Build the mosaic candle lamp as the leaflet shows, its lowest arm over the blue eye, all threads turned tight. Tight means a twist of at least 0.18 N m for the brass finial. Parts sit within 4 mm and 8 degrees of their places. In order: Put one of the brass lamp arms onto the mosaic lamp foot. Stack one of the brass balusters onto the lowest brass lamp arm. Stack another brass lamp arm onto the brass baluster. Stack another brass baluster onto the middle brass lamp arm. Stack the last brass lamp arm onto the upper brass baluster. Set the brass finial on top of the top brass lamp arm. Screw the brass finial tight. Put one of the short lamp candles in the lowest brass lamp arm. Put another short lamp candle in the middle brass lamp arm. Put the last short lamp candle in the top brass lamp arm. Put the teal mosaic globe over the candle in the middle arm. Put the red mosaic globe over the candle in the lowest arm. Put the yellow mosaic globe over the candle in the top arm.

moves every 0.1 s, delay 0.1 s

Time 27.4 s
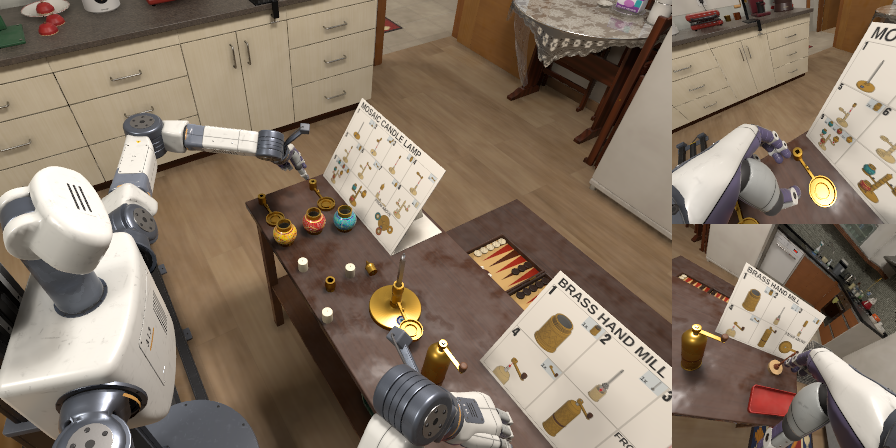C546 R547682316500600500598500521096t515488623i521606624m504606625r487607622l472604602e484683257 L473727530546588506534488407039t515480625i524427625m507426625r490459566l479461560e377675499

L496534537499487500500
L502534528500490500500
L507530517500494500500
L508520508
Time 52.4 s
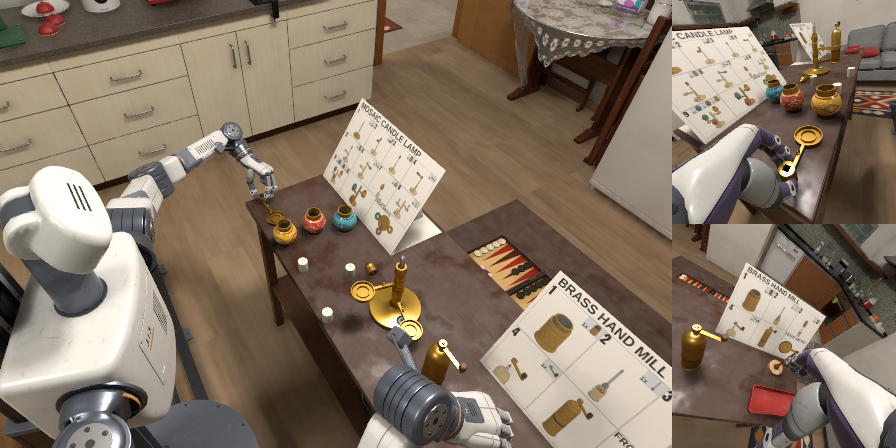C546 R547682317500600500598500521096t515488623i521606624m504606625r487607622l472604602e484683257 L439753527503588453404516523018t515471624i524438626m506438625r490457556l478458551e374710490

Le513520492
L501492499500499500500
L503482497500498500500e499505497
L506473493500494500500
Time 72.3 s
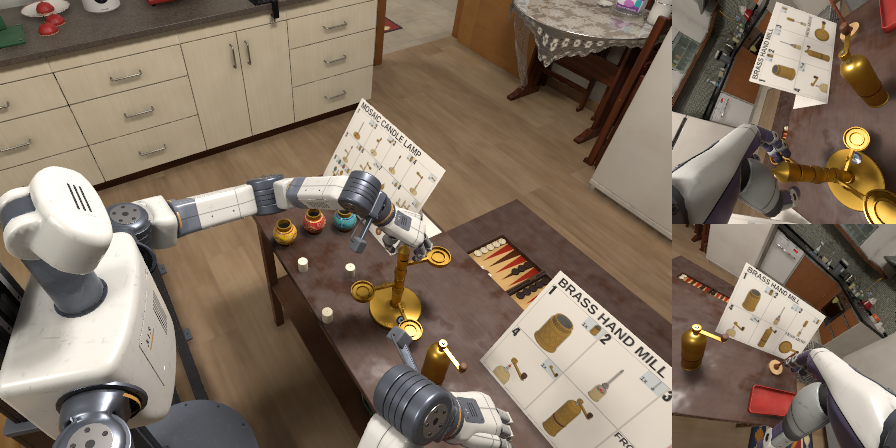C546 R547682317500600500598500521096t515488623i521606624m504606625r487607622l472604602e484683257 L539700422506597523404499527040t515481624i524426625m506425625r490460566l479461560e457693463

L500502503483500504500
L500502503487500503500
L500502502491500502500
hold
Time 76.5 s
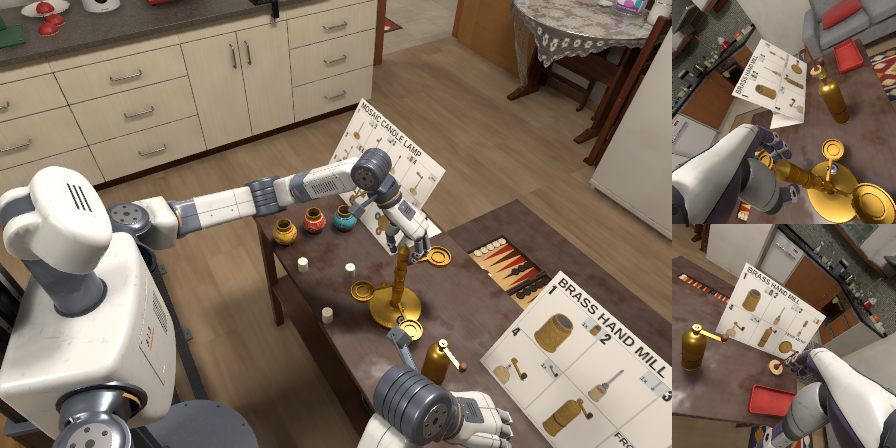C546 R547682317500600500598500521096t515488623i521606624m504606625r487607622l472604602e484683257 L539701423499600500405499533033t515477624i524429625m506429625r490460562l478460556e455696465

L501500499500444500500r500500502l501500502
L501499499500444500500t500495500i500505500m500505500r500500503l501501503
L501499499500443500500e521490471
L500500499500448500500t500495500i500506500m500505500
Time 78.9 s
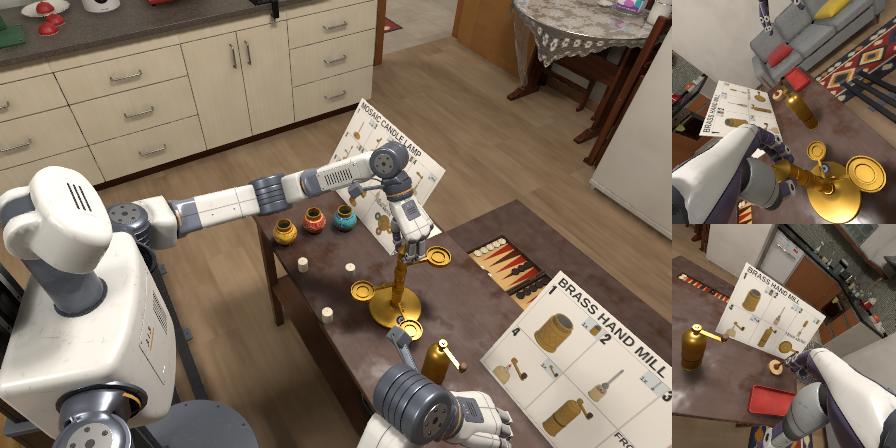C546 R546682317500600500598500521096t515488623i521606624m504606625r487607622l472604602e484683257 L539701423500600500464500593018t515470624i525438625m507436625r490459557l478459551e463687456

L500500500500521499500t500501500i500499500m500500501l500501500
L500500500500493500500t500502500i500497500m500498500l500501500
L500500500501467501500t500503500i500495500m500495500
L500500501501449500500t500505500i500493500m500493499r500501502l500500501
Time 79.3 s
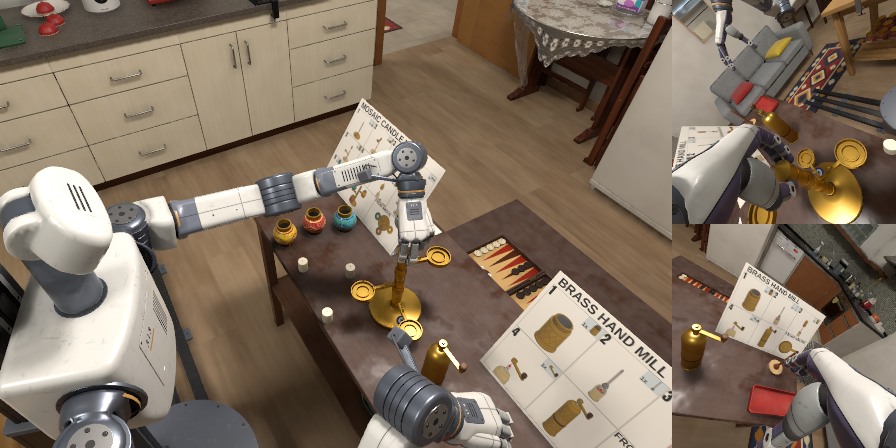C546 R547682316500600500598500521096t515488623i521606624m504606625r487607622l472604602e484683257 L539701423500600500480500598023t515473624i525436625m506435625r490458557l478459551e463687456

L500500500500444500500t500505500m500495500r500503503l500501503
L500499500499443499500t500503500i499497500r500501506
L500500499499443500500i499499500l501501505
L500500499500444500500r500500503l501501504
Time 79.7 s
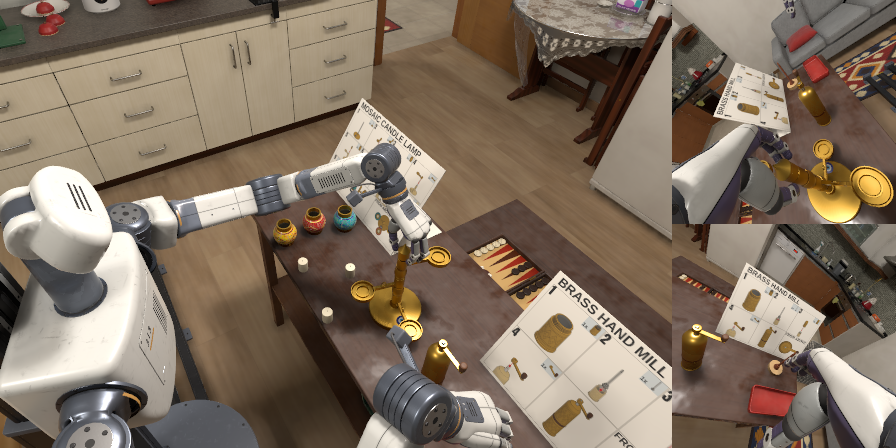C546 R546682317500600500598500521096t515488623i521606624m504606625r487607622l472604602e484683257 L539701423499600500424499565033t515478624i525430625m506429625r490461560l478460554e457694464

L500500499500444500500r500500502l500500503
L500499499500444500500r500500502l500500502
L500499499500443500500l500500502
L501500500500443500500r500500502e520491474
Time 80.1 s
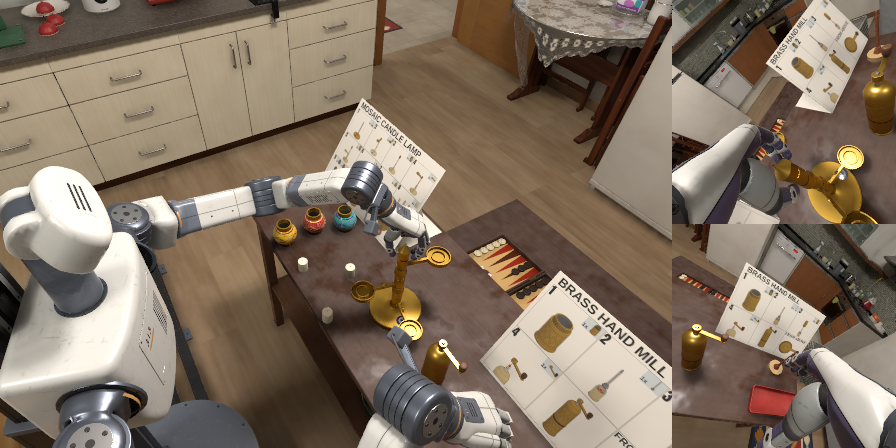C546 R547682317500600500598500521096t515488623i521606624m504606625r487607622l472604602e484683257 L539701423500600500400500495033t515478624i524429625m506429625r490460564l478461558e456695464

L501501499500443500500t500499500i500501500m500501500
L500500499500447501500t500495500i500504500m500505500e521473474
L500500497501454502500e515450486
L500499500501459501500t500496500i500505500m500505500e512433492
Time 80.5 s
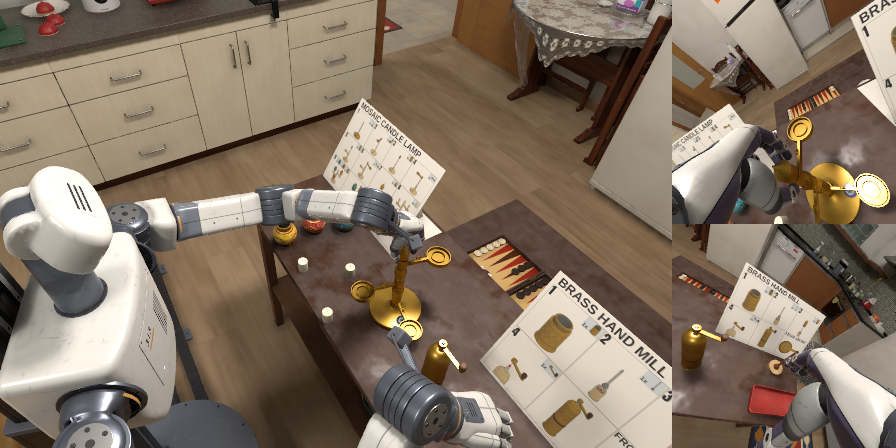C546 R547682317500600500598500521096t515488623i521606624m504606625r487607622l472604602e484683257 L539702422501600499431500428031t515476624i524431625m506431625r490460566l478461559e464690453

Re499499498 L499499502500471501500t500496500i500505500m500502500e506448493
L499499502500485500500t500496500i500505500m500499500
Lt500499500i500505500m500499500
Lt500495499i499502499m500504499
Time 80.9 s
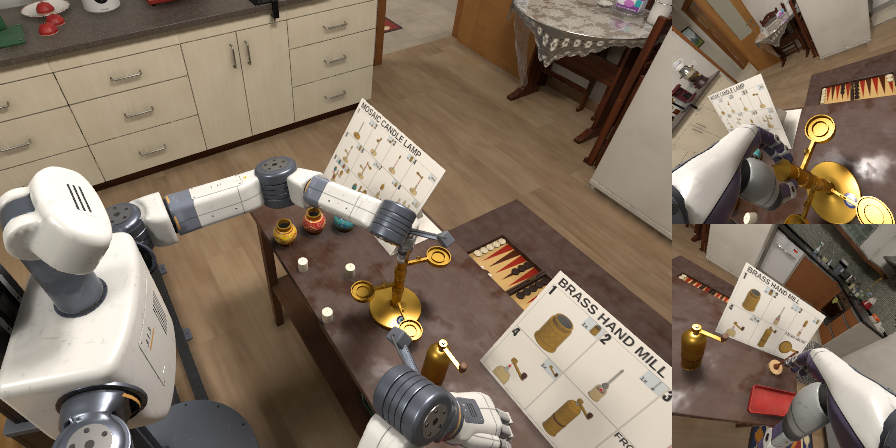C546 R547682316500600500598500521096t515488623i521606624m504606625r487607622l472604602e483683257 L539701423500600500466500406022t515472625i524436626m506433625r490460566l478461559e467671450

Lt501486496i499506498m500508498r500499498l501500498
L500500500500503500500t502478492i498509496m499511496r500500497
L500500500500510500500l501500497e494493511
L500500501500520500500t501483495i498509497m500508497r500500497e489490520
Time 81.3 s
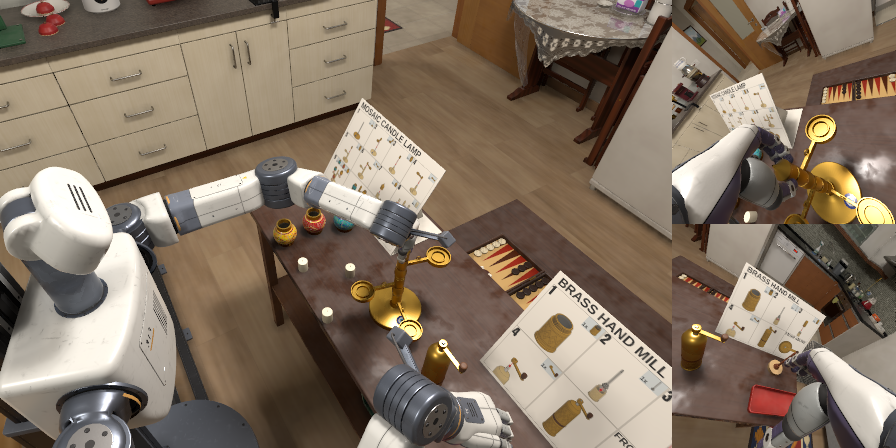C546 R547682316500600500598500521096t515488623i521606624m504606625r487607622l472604602e483683257 L539701422500600500463500407018t515470624i524437625m506436625r491460564l479461558e467671452

L500500501499535500500t501483495r500500497l501500498
L500500501499548500500t502480494i499511497m500509497l500500498
L500500501500555500500t502477492i499512496m500510496r499500497l500500498
L500500500500556500500t502475491i498512496m500511496l500500498
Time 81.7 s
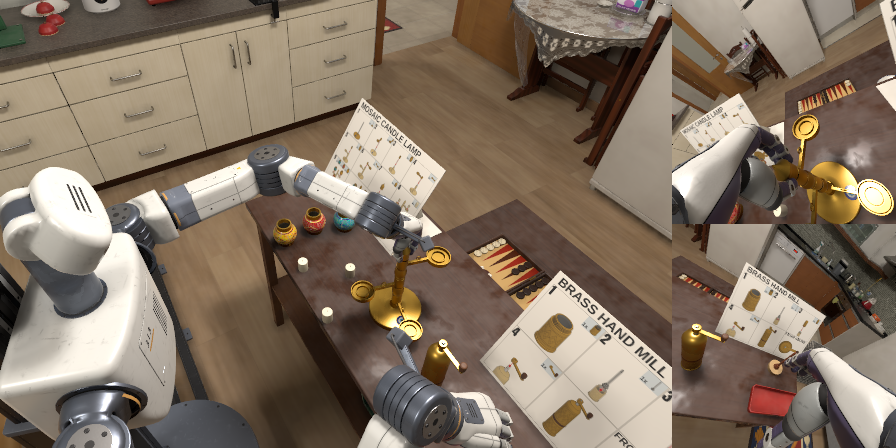C546 R547682316500600500598500521096t515488623i521606624m504606625r487607622l472604602e483683257 L539701423500600500429500430018t515470624i524437625m506437625r491460561l479461555e461670461

L500500500500557500500r500499497l500499498
L500500500499556500500r500499498l500499498
L500500500499556499500r500499498
L500500500499556499500
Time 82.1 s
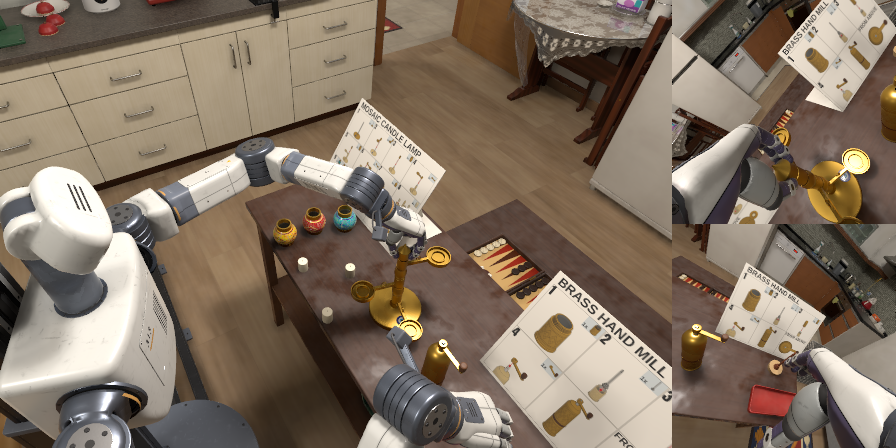C546 R547682317500600500598500521096t515488623i521606624m504606625r487607622l472604602e483683257 L539701423499600500400499508018t516470624i524437625m506437625r490460558l479460552e451676474

L500500500499556500500r500499499l500499499
L500500500499555500500
L500500500499555500500
L500500500500556499500t501476491r499498499
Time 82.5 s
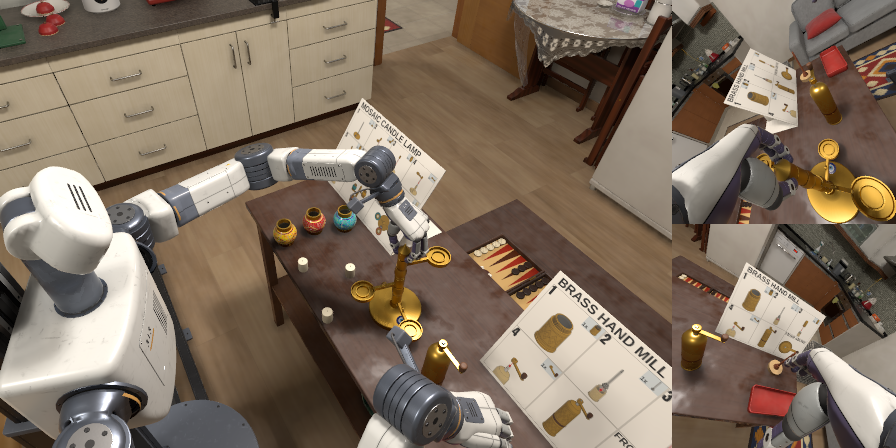C546 R547682317500600500598500521096t515488623i521606624m504606625r487607622l472604602e483683257 L539701423499600500432500574018t516470624i524437625m506437625r490459557l478459551e454679470

L500500500500556500500e531484459
L500500499500550500500t501483495i499509498m499508497r500499500
L500499499500531500500t500495499i500503499m500502499r501501500
L500499500500509499500t500501500i500499500m500499500
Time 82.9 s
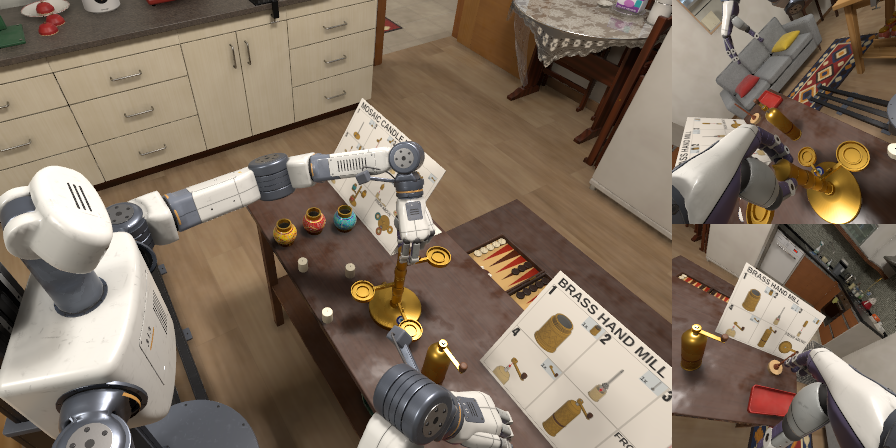C546 R547682317500600500598500521096t515488623i521606624m504606625r487607622l472604602e483682257 L539701423500600499496501600018t516470624i524438625m506437625r490457556l478459551e465673455

L500499501501482500500t500502500i500496500m501496500r500501500
L500500501501461500500t500504499i500494500m500494500r500501501l500500501e474511541
L500500501500449500500t500506500i499492500m500493500r500501504
L499500500500445499500t500505500i500495500m500496500l501502505
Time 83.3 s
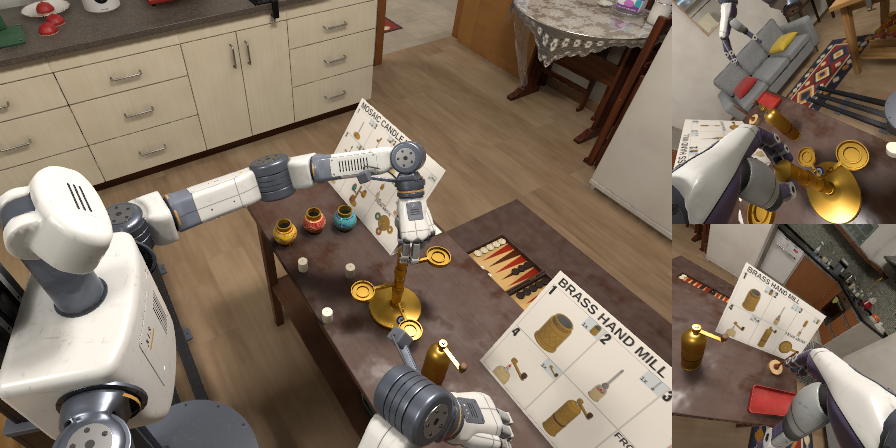C546 R547682317500600500598500521096t515488623i521606624m504606625r487607622l472604602e483682257 L539701423499600501468499595027t516474624i524433625m506432625r491459557l478459552e458676466

L500500499500445499500t500502500i500498500r499501507l500501503
L500500499500445499500l501503504
L500500499499446499500l501502503
L500500500499445500500r500500502l501501503e500496501
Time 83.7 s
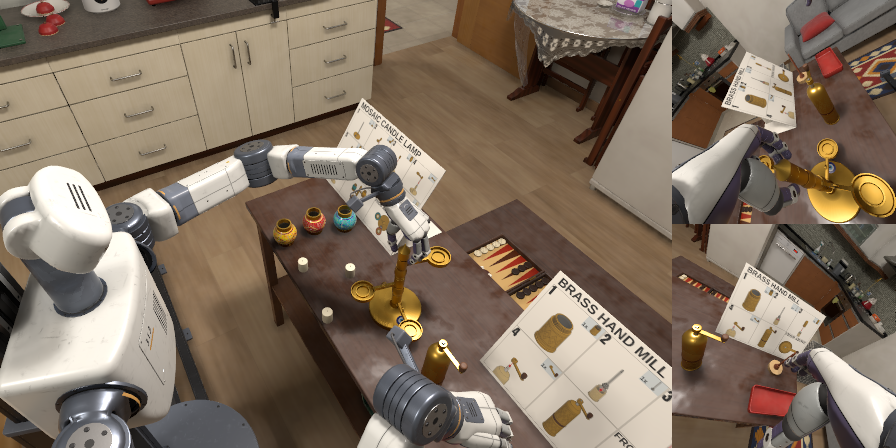C546 R547682317500600500598500521096t515488623i521606624m504606625r487607622l472604602e483682257 L539701423499600501417499556033t515478624i524429625m507429625r490460563l478460555e451676474

L500500500499444500500
L501500499500442500500r500500501
L501499499500441500500l500499501e523486474
Re500500501 L500499499501441500500e527483465
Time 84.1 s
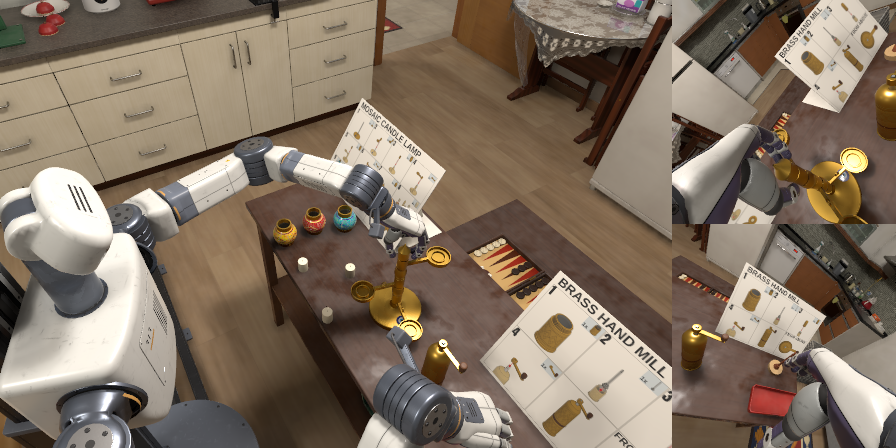C546 R547682317500600500598500521096t515488623i521606624m504606625r487607622l472604602e483683257 L539701423500600499404500474033t516477624i524429625m507429625r490460566l479462558e455672469

L500500500501441501500t499496500i500504500m500505500
L500501499501442501500l500500501e527479455
L500500499500451501500i500505500e521474460
L500498500501471501500t500497500i500505500m500505500
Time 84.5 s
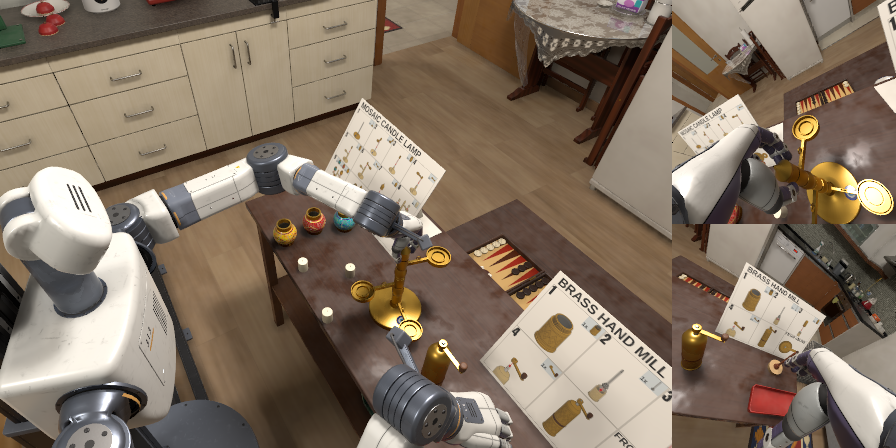C546 R547682317500600500598500521096t515488623i521606624m504606625r487607622l472604602e484683257 L539702423500600499443499418027t515475624i524432625m507433625r490460566l479461559e463668458

Lt500497500i500505500
Lt500497500i500505500m499500500
L499501500500500500500i499501499m500502499
Lt501487497i499505498m500506498r500499498l500500498
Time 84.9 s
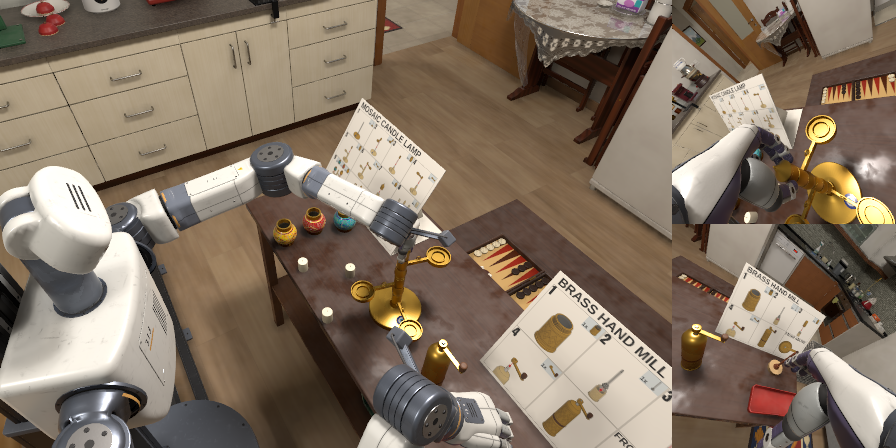C546 R547682317500600500598500521096t515488623i521606624m504606625r487607622l472604602e483683257 L539701423500600500465500406022t515473624i524437626m506436625r490460566l479461560e466663451

Lt502479493i498509497m500510496r500500497l501500497
L500500500500501500500t502483495i499509498m499508497
L500501500500507500500t502483495i498510498m499509497r500500497l501499497e496494506
L500501501500516500500i498510497m499510497r500500497e491489514
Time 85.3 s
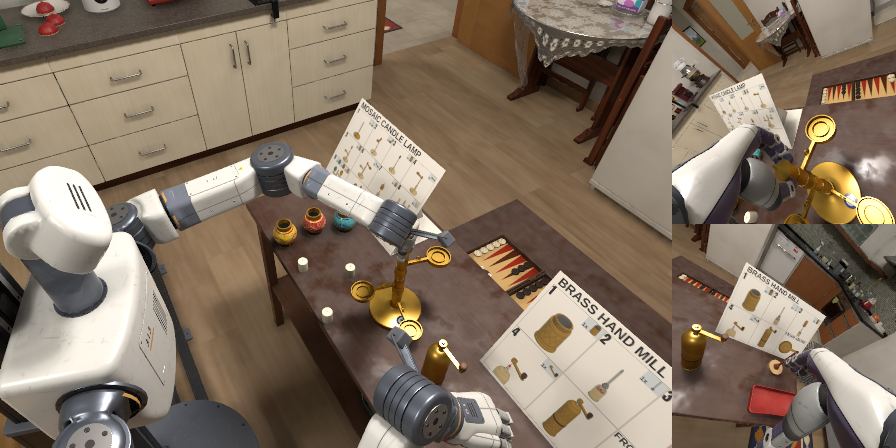C546 R547682316500600500598500521096t515488623i521606624m504606625r487607622l472604602e483683257 L539701422500600500464500407019t515470624i524437625m506437625r490460563l479461557e465662452

L500501501500531500500t502482495i498510497l500500498
L500501500499545501500t501480493i498511496m500510496r500500497l500500498
L500501500499553501500t500478492i499512496l500500498
L500501500499556500500t500476491m500511495r500499497l500499498
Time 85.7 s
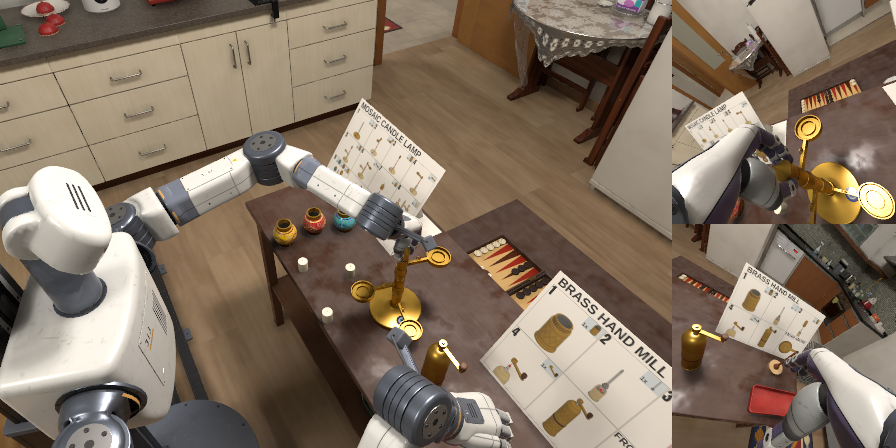C546 R546682317500600500598500521096t515488623i521606624m504606625r487607622l472604602e483683257 L539701423499600500426499433018t516471624i523437625m505438625r490460560l479460554e458662464

L500501500500556499500i498512496l500499498
L500501500500556499500t500477492e477513527
L500501500499553500500
L500501500499552500500r500499499l500499499
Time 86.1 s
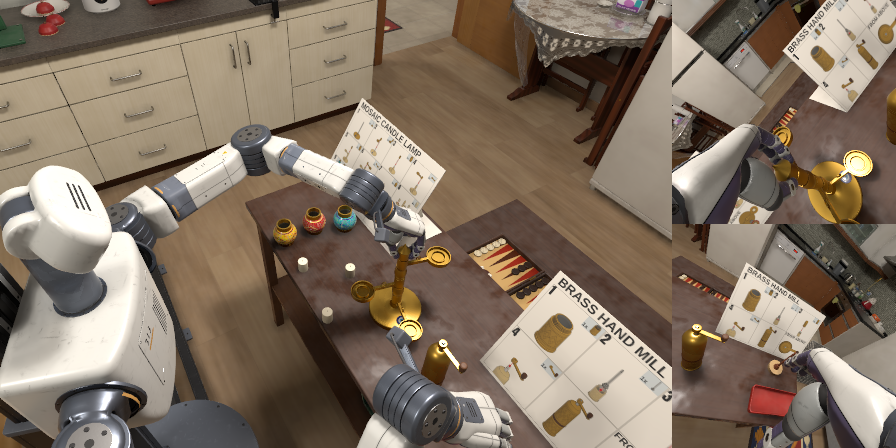C546 R546682317500600500598500521096t515488623i521606624m504606625r487607622l472604602e483683257 L539701423500600501400500502017t516470624i524437625m505438625r490459557l478459552e449667475

L500501500499551500500
L500501501499551500500
L500501500500552500500t499477492m501511495r500498499
L501501500500554500500
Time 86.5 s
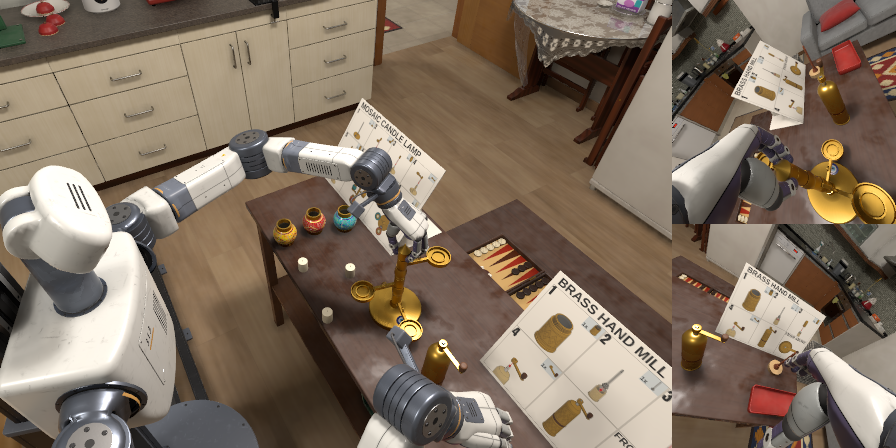C546 R547682317500600500598500521096t515488623i521606624m504606625r487607622l472604602e483683257 L539701423500600500419500559017t516470624i524437625m505438625r490459556l478458551e450671475

L501501500500556500500
L500501500500555500500e535492453
L500501500500545500500t499487496i499507498m500506497
L500500500500525500500t500499500i500501500m500501500
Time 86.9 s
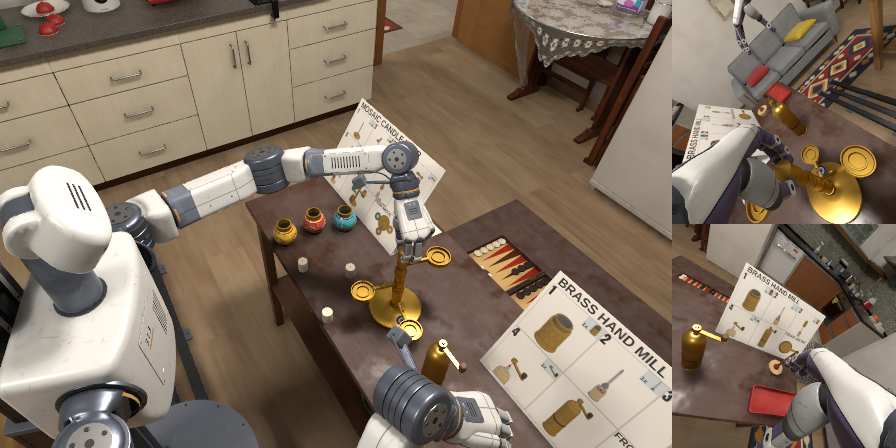C546 R547682317500600500598500521096t515488623i521606624m504606625r487607622l472604602e483683257 L539701423500600499488501599018t516470624i524437625m506438625r490457556l478458551e463671458

L500500500501500500500t500502500i500498500m500498500e500496500
L500500501501475500500t500503500i500496500m500496500e481502530
L500500501501457500500t500505500i500492500m500492500r500501502l500501501
L500500501500448500500t500505500i500493500m500493500r500502504l500502504
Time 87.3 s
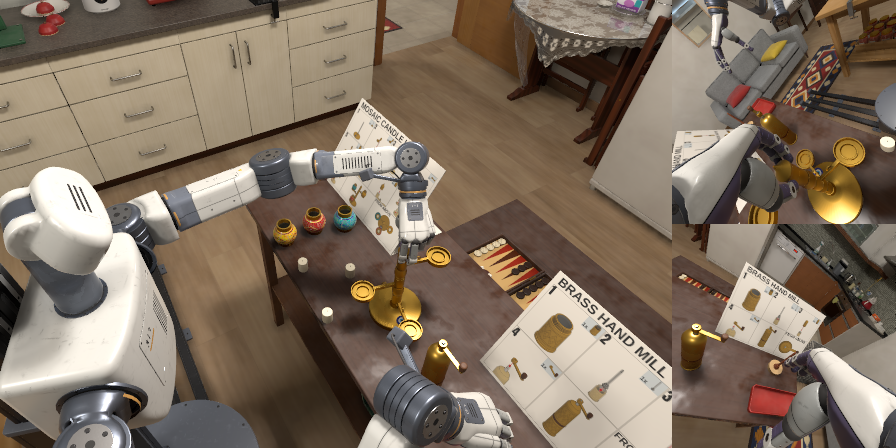C546 R547683316500600500598500521096t515488623i521606624m504606625r487607622l472604602e484683257 L539701423500600500488500599023t516474624i524435625m506436625r490457556l478458551e462671460

L499499500500446500500t499503500i500496500r500503505l501503504
L500499499499446499500r500501506l501501505e473487528
L500499499499448499500
L500500499500449499500r500500504l500500503
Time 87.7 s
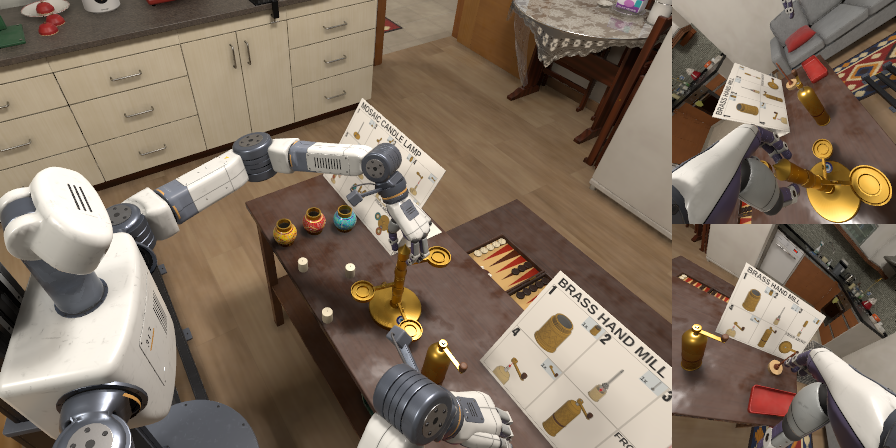C546 R547682317500600500598500521096t515488623i521606624m504606625r487607622l472604602e483683257 L539701423500600500420500560034t515478624i524429625m506429625r490460562l479461556e449668476

L500500500500448500500
L501499499500447500500l500500502
L501499499500445500500r500500501
L500499499500442500500
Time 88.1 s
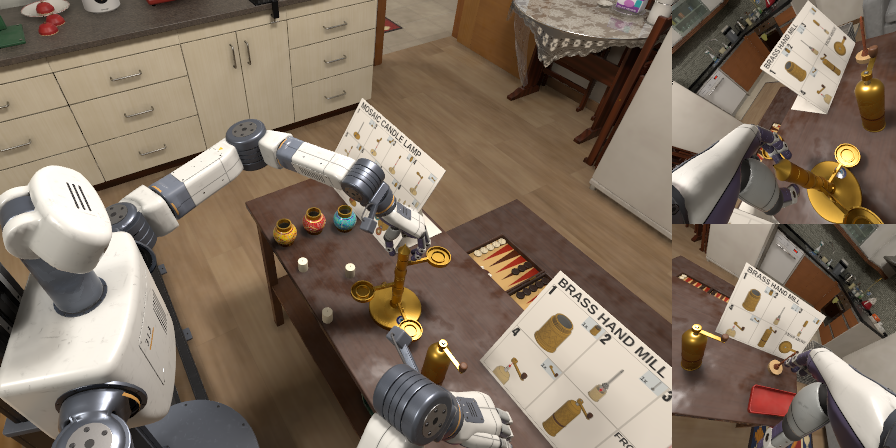C546 R547682317500600500598500521096t515488623i521606624m504606625r487607622l472604602e483683257 L539701423499600500400499503034t515478624i524429625m506429625r490460565l478461559e449663475

L500500500500441500500
L501500500501441500500t500495500i500505500m500504500
L501500500501441501500e531495452
L500500499501451501500i500505500m500504500e524493457
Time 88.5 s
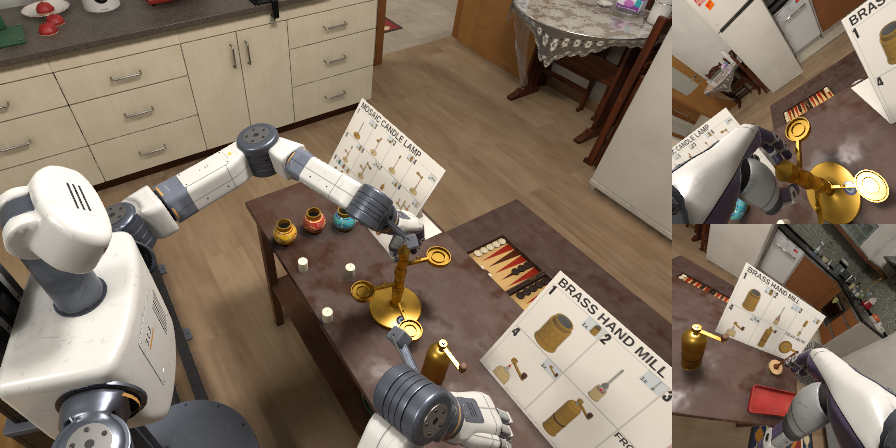C546 R547682317500600500598500521096t515488623i521606624m504606625r487607622l472604602e483683257 L539701423501600499435500424029t515476624i524431625m506431625r490460566l478461559e462659458

L499500499501472501500t500496500i500505500m500504500
L499500500500490501500t500501500i500505500m500504500
L499500501i500505500m500504500
Li499500500m500505500
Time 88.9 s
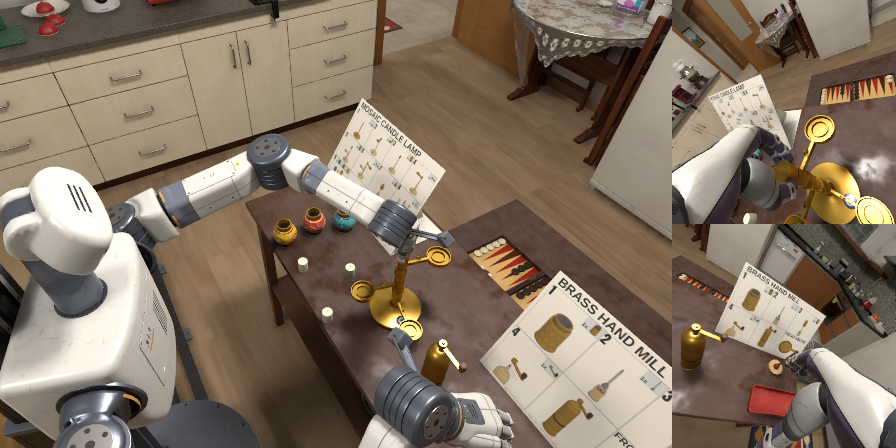C546 R547682316500600500598500521096t515488623i521606624m504606625r487607622l472604602e483683257 L539701423500600500465500406023t515474624i524437626m506435625r490460566l478461559e465658451

L500500499500501500500m500505500
L500500499500507500500t501496499i499504499m500501499
L499501499500516500500t501486497i499509498m500505497r500500498l501500499
L500501500500531500500t502477493i498514496m500510495r500500497l501500497e485499526
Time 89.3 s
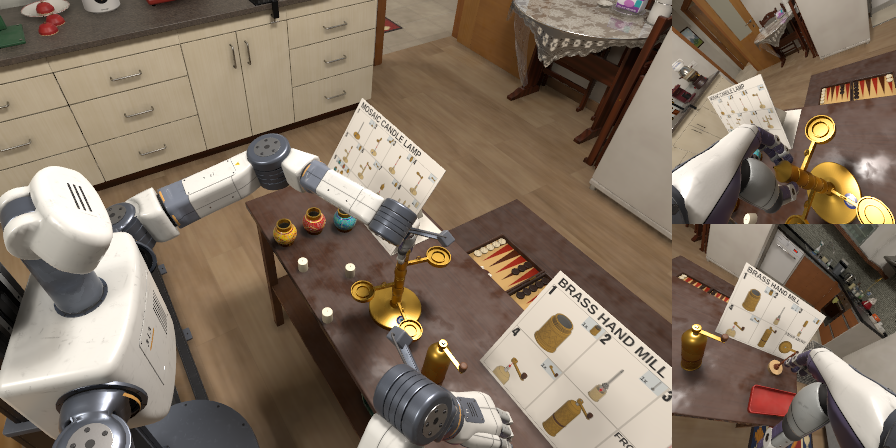C546 R547682317500600500598500521096t515488623i521606624m504606625r487607622l472604602e483683257 L539701423500600500459500409022t515474624i524437626m506437625r490460566l478461559e464658454

L500501499500545500500t502478493
L500500500500554500500t502481495i498512496m500509497r500500497l501500497
L499500500500555500500t502484495i499511496m499507497r500500497l500500498e472507538
L499501499499556500500t502482495i498512496m499508497l500500498
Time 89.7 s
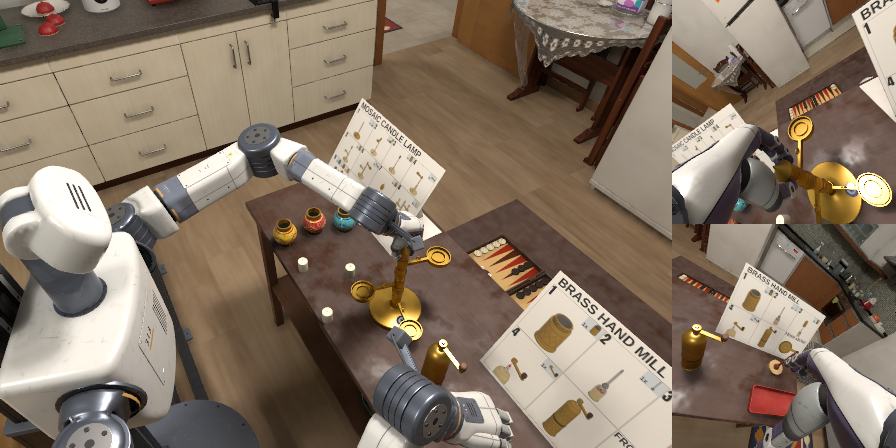C546 R546682317500600500598500521096t515488623i521606624m504606625r487607622l472604602e483683257 L539701423500600500415500448019t515472624i524438626m507438625r491460562l479461556e455659468

L499501499499556500500t502479493i498514495m499509496r499500497l500500498
L499500500499554500500t502477492i497515494m500510495l500499498
L499500500499552500500r500499497l500499498
L500500500499551500500r500499498l500499498
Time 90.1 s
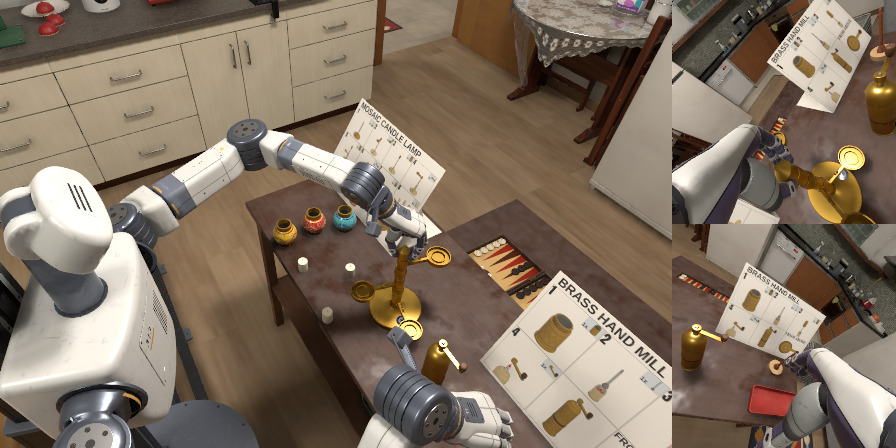C546 R547682317500600500598500521096t515488623i521606624m504606625r487607622l472604602e483683257 L539701423499600500402499520018t516471624i524437626m506438625r490460559l479460553e448666476

L500500500499550500500m500510496l500499498e508515494
L499500500500552500500
L499500500500554500500t501478492r500499499l500499499
L500500500500555500500
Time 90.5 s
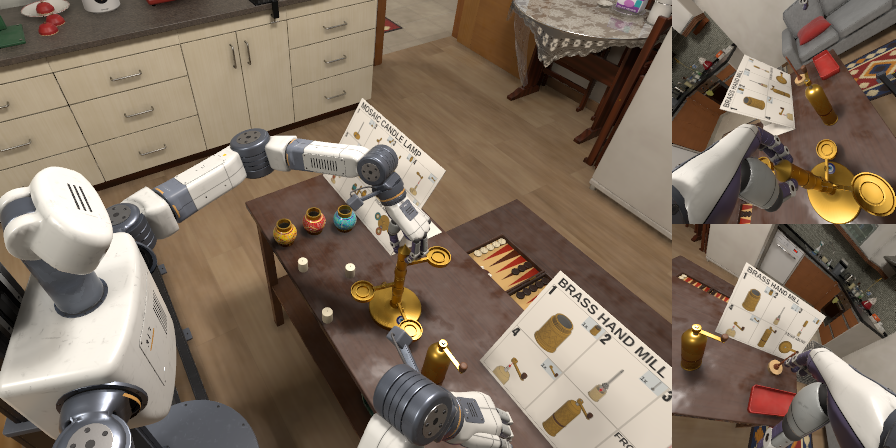C546 R547682317500600500598500521096t515488623i521606624m504606625r487607622l472604602e484683257 L539701423500600500438499578018t516471624i523437625m506438625r490459557l478459551e454671471

L500500500499555500500
L499500500499545500500t500488497i499509498m500506498
L499499500500526500500t500499500i500501500m500501500
L500499501501501500500t500502500i500498500m500498500e500494499
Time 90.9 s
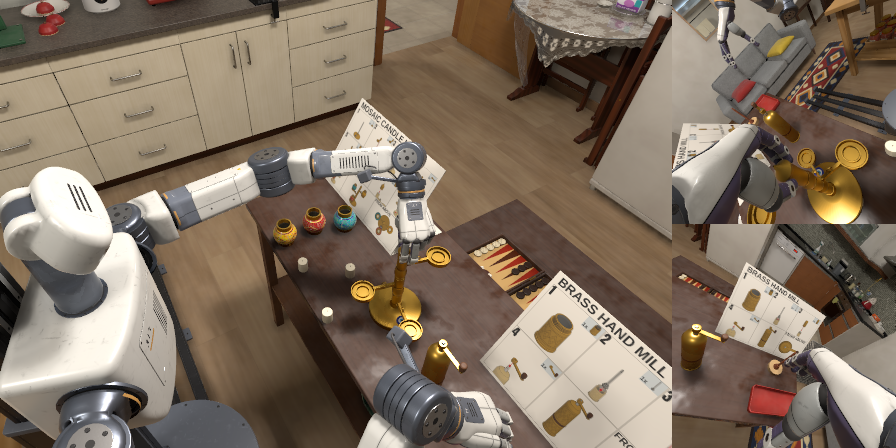C546 R547682316500600500598500521096t515488623i521606624m504606625r487607622l472604602e484683257 L539701422500600499499501600019t516472624i523437626m506438625r490458556l478458551e465670455

L500500501501475500500t500503500i500496500m500496500
L499500502501457500500t500505500i500492500m500492500r500501502l500501501
L499500501500447500500m500493500r500501504l500500503
L500499500500445499500t500502500l500501503e467494538
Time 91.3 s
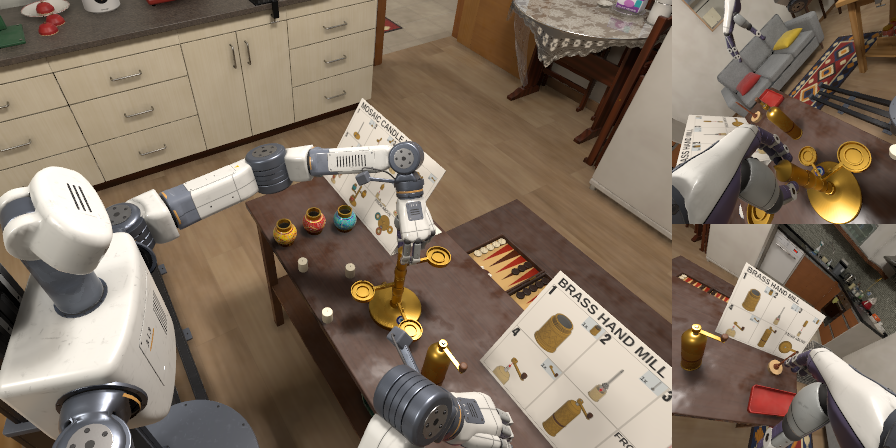C546 R547682317500600500598500521096t515488623i521606624m504606625r487607622l472604602e483683257 L539701423499600501464499593030t516477624i523431626m506432625r490459557l478459552e456671468

L500499498499446499500i500499499r500501506l501502506
L500499498499448499500
L500500499499448499500r500500504l500500503
L500500500500448499500t499500500r500500502l500500502e498487500
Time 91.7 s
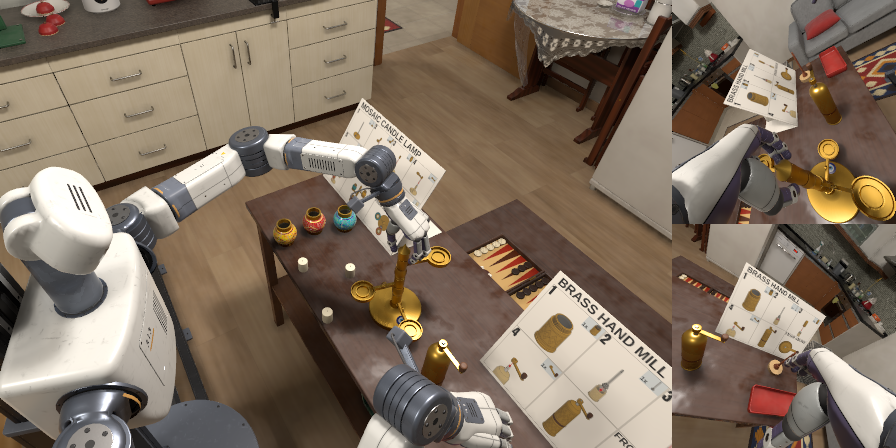C546 R547682316500600500598500521096t515488623i521606624m504606625r487607622l472604602e484683257 L539701423499600500415499553034t516478624i523429625m506429625r490460563l479461557e449667475

L500500499500447499500r500500502
L500500499500445500500
L501499499500442500500
L501500499500441501500
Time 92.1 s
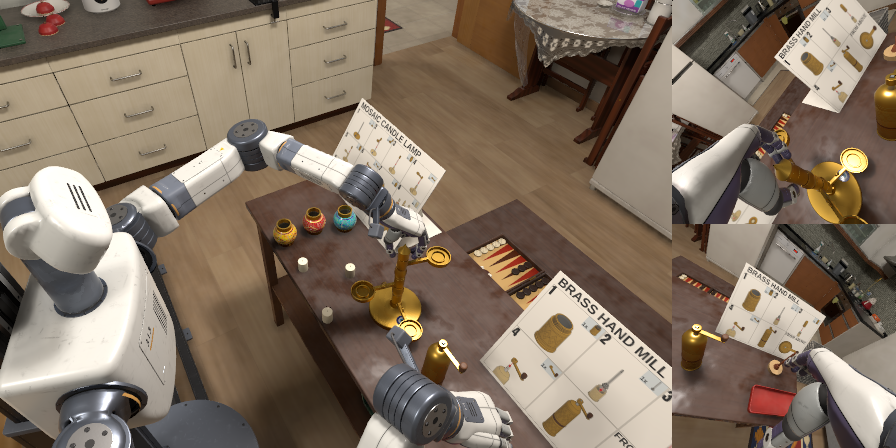C546 R547682317500600500598500521096t515488623i521606624m504606625r487607622l472604602e484683257 L539701423500600499403500474034t515478624i523429625m506429625r490460566l478461559e453661470

L501500499501441501500t500496500i500503500m500505500e529485457
L500500500501441501500
L499499499501451500500t500496500i500503500m500505500
L499500499501472501500t500497500i500503500m500505500
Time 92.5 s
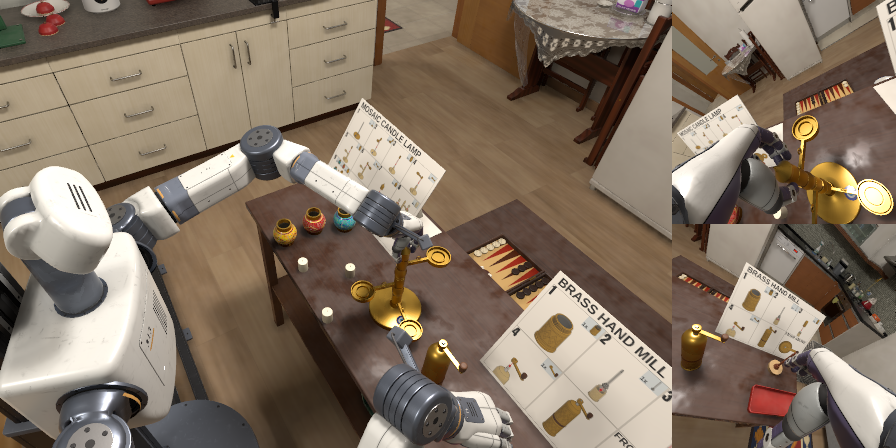C546 R547682316500600500598500521096t515488623i521606624m504606625r487607622l472604602e483683257 L539701423501600499450500413027t515475624i523431625m506433625r490460566l478461559e464658454

L499501500500490501500t500502500i500503500m500505500
Li500503500m501500500
Li500503500
L500500499i500503501m500498500
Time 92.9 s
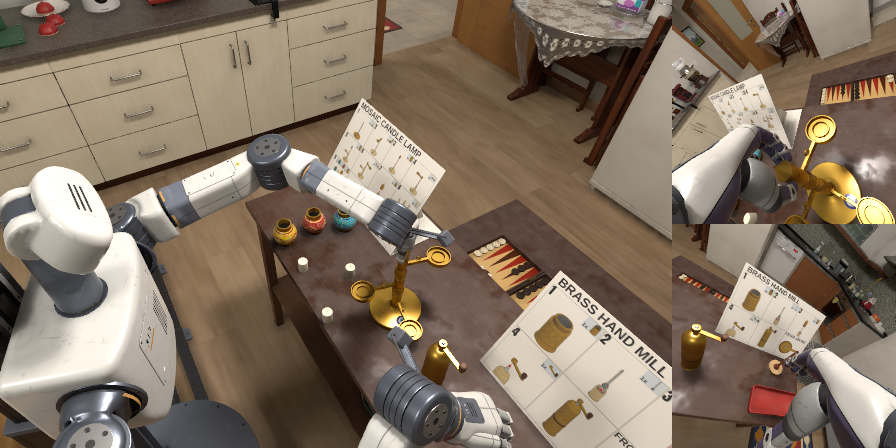C546 R547682317500600500598500521096t515488623i521606624m504606625r487607622l472604602e483683257 L539701423500600500465500406025t515476624i523435625m507436625r490460566l478461559e465658452

Li500503500
L501500499t501496500i500501500m499502500
Lt501486497i499505498m499507497r500499498l501500499
Lt502478494i499509497m499511496r500500497l501500497
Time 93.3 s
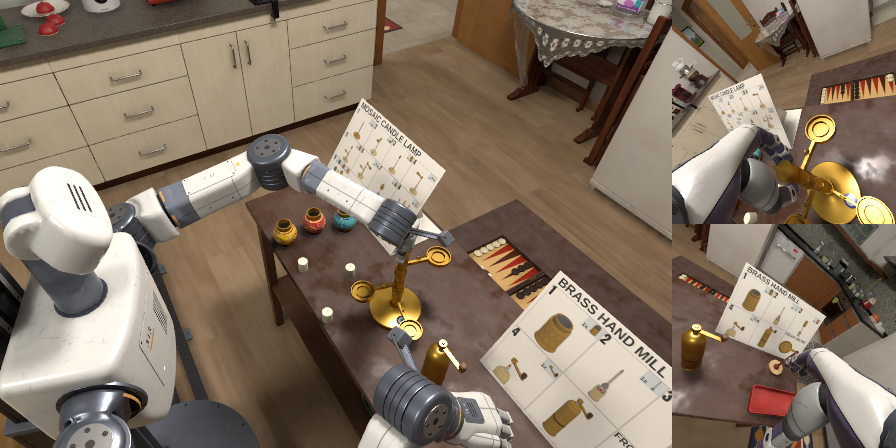C546 R547682317500600500598500521096t515488623i521606624m504606625r487607622l472604602e483683257 L539701423500600500464500407023t515474624i524436625m506435626r490460566l478461559e465658451

Lt502480494i499509497m500511496
Li499510497m500511496r500500497
Lr500500497l500500498
L501500500500501500500t501481494i498511497m500512496l500500498
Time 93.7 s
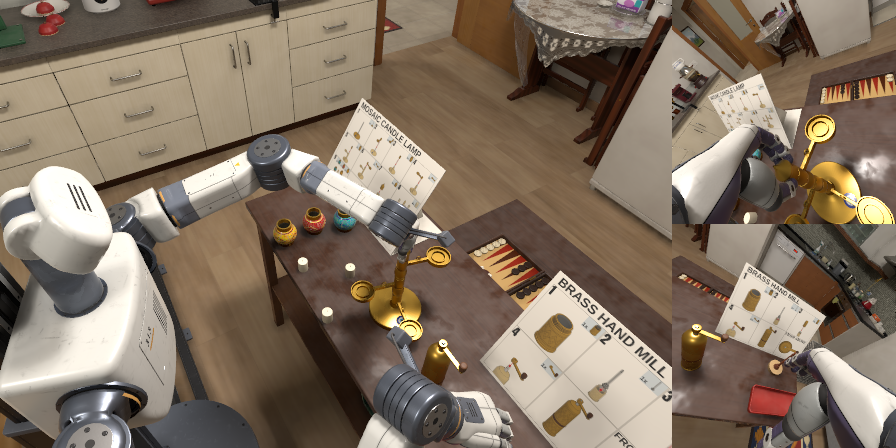C546 R547682317500600500598500521096t515488623i521606624m504606625r487607622l472604602e483683257 L539701423500600500464500407018t516471624i524438625m506437625r491460562l479461556e465658451

L500500499500507500500t501480493r500500497l500499498
L500501499500516500500t501479493m500512495l500499498
L500501499500531500500t502478492i498511496m499513494r499499497l500499498e486499525
L500501500500544500500l500499498
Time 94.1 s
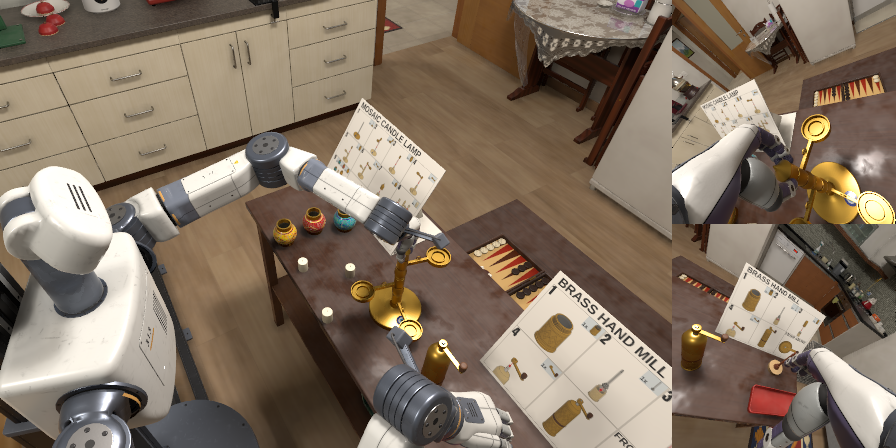C546 R547682317500600500598500521096t515488623i521606624m504606625r487607622l472604602e483683257 L539701423500600500446500416018t515471624i523438625m506437625r490460559l479460553e462658456

L500501500500552500500l500499498
L500501500499553500500r500499499e474509537
L500501500499553500500
L500500500500554500500
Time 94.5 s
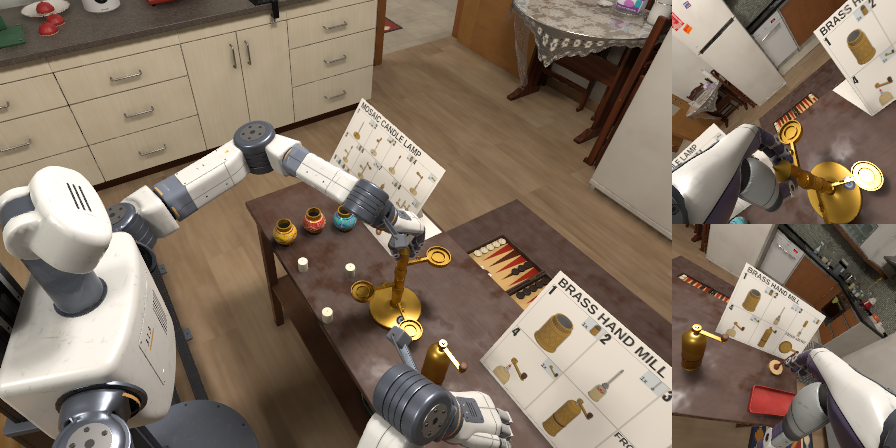C546 R546682317500600500598500521096t515488623i521606624m504606625r487607622l472604602e483683257 L539701423499600500404499472018t516471624i523438625m505437625r490459557l478459551e453661471

L500500500500553500500t501478492m500512495r500499499e484514519
L500501500499551500500
L500500500499551499500
L500501500499551499500
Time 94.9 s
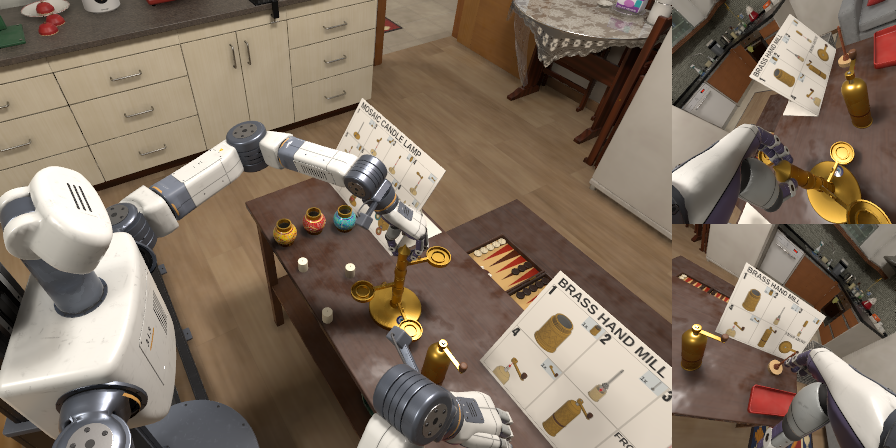C546 R547682317500600500598500521096t515488623i521606624m504606625r487607622l472604602e483683257 L539701422499600500406499533018t516471624i523438625m505437625r490458556l478459551e449665476

L501501500500552500500
L501500500500553500500
L501500500500554500500e529505466
L501500500500554499500t500480494i499510497m500510496r500499500
